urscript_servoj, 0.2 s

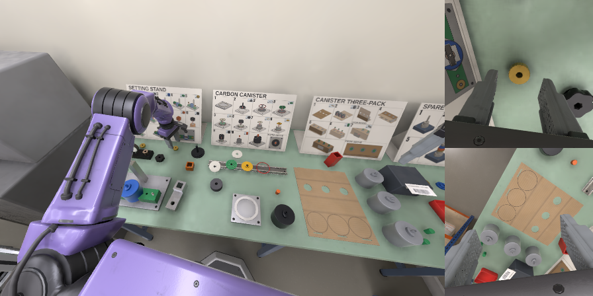R joints 170 68 49 111 64 152 -162, 351 -330 417, 0 0 -100, 64 77 0, 94. L joints 116 8 -18 67 32 -60 70, 593 408 57, 0 0 -100, -98 19 0, 50. Torso joints 815. Base. Camera 125 19 648, 63 16 -76, 24 -97 0
servoj([2.9670, 1.1937, 0.8620, 1.9430, 1.1130, 2.6483, -2.8311]) # right
rq_move(0) # right
servoj([2.0332, 0.1393, -0.3131, 1.1667, 0.5618, -1.0449, 1.2191]) # left
rq_move(120) # left
set_torso([0.815])
set_base([0.000, 0.000, 0.0000])

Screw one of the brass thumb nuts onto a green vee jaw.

servoj([2.9660, 1.1931, 0.8629, 1.9429, 1.1138, 2.6476, -2.8301]) # right
servoj([1.9475, 0.1552, -0.2976, 1.1216, 0.5595, -0.9958, 1.1982]) # left
set_base([0.000, 0.000, -0.0001])
